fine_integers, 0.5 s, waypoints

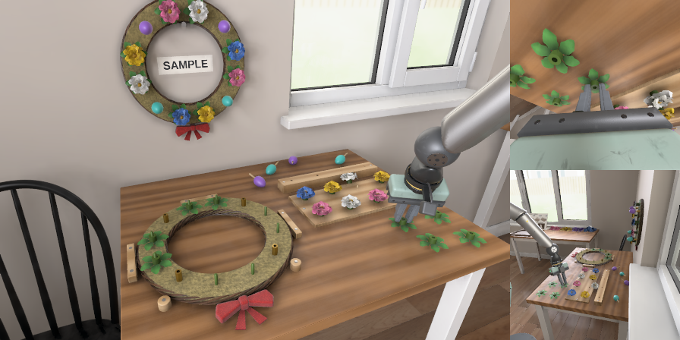R 459 -67 20, 11 -33 -94, 95 30 0, 15. Base. Camera 483 645 454, 42 -79 -45, -88 -47 0
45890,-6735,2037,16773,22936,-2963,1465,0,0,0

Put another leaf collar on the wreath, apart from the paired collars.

46214,-6327,3635,16771,22967,-2906,3,-15,-12,0
